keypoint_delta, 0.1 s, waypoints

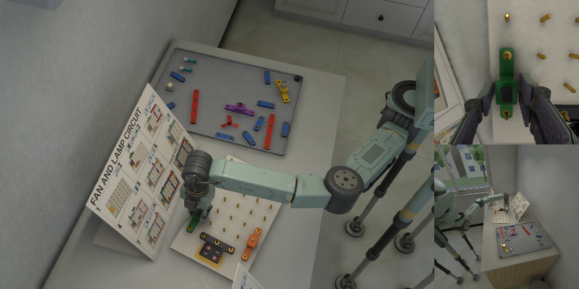R -22 1180 587, 0 100 0, 88 0 -47, 34. Base. Camera 1227, 2 82 58, 100 -3 0

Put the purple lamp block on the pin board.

R500471501496499502504499499
